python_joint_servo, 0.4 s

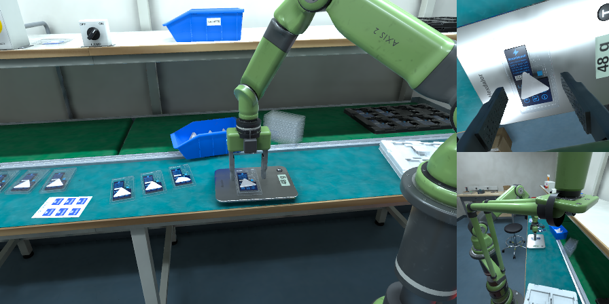R joints 3 55 94 -9 36 35, 448 -20 44, 0 0 -100, -73 -68 0, 75. Camera 23 581 490, 57 -69 -45, -78 -63 -2
arm.servo_j([0.045, 0.960, 1.639, -0.161, 0.629, 0.616])
arm.gripper.move(0.075)

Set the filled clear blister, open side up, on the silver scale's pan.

arm.servo_j([0.044, 0.754, 1.779, -0.183, 0.709, 0.596])
